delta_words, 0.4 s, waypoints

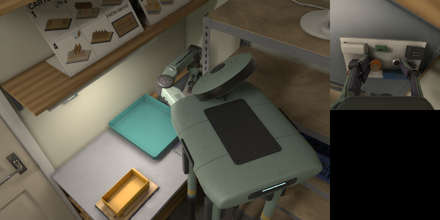R 96 1245 1467, 0 100 0, 29 0 96, 75. Base. Camera 1300, -6 71 70, 100 9 0

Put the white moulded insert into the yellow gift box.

R down 1 tipaway 0 close 13 B500500500
